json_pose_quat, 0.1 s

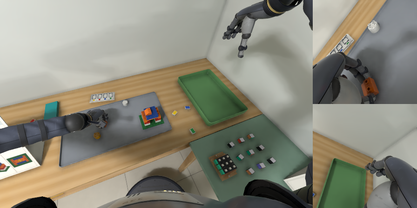R 533 -299 433, 0 0 -100, 100 0 0, 96, tips 15 -12 123, 21 106 124, 4 106 125, -13 107 122, -28 104 102. L 479 268 28, 0 0 -100, -99 17 0, 26, tips 15 -25 124, 24 -67 125, 6 -67 125, -10 -40 63, -21 -39 57. Camera 124 -5 665, 59 -4 -81, -7 -100 0
{"right": {"position": [0.533, -0.299, 0.433], "rotation": [0.000, -0.707, -0.707, 0.000], "gripper": 0.096, "thumb": [0.015, -0.012, 0.123], "index": [0.021, 0.106, 0.124], "middle": [0.004, 0.106, 0.125], "ring": [-0.013, 0.107, 0.122], "little": [-0.028, 0.104, 0.102]}, "left": {"position": [0.479, 0.268, 0.028], "rotation": [0.000, 0.645, -0.764, 0.001], "gripper": 0.026, "thumb": [0.015, -0.025, 0.124], "index": [0.024, -0.067, 0.125], "middle": [0.006, -0.067, 0.125], "ring": [-0.010, -0.040, 0.063], "little": [-0.021, -0.039, 0.057]}}

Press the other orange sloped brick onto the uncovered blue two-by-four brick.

{"right": {"position": [0.532, -0.299, 0.433]}, "left": {"position": [0.480, 0.262, 0.048], "rotation": [0.000, 0.621, -0.783, 0.001], "gripper": 0.011, "thumb": [0.017, -0.049, 0.116], "index": [0.022, -0.054, 0.121], "middle": [0.005, -0.056, 0.121], "ring": [-0.010, -0.040, 0.060], "little": [-0.020, -0.039, 0.054]}}
